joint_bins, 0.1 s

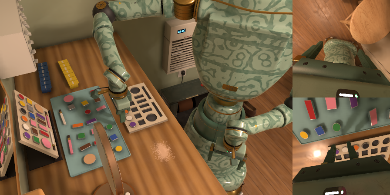R joints 74 73 -87 111 102 -89 111, 405 -375 856, -1 0 -100, -71 -71 1, 35. L joints 17 8 -45 94 52 -118 85, 346 59 686, 0 0 -100, 0 -100 0, 110. Torso joints 320. Base. Camera 1029 -32 1651, -67 -25 -70, -36 93 1

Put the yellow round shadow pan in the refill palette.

131 113 130 111 132 124 126 81 128 128 128 128 128 128 128 255 128 128 128 128
